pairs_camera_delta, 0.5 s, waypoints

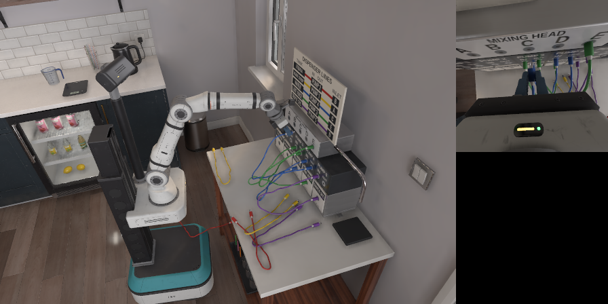R 288 -96 1535, 53 56 63, 27 60 -75, 15. Base. Camera 1997, -6 -78 -63

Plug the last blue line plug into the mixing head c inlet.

position x=+17 y=+1 z=+7 rotation rx=+0.1 ry=+0.4 rz=-0.3 grip=-14 | base forward=+0 left=+0 turn_left=+0.0
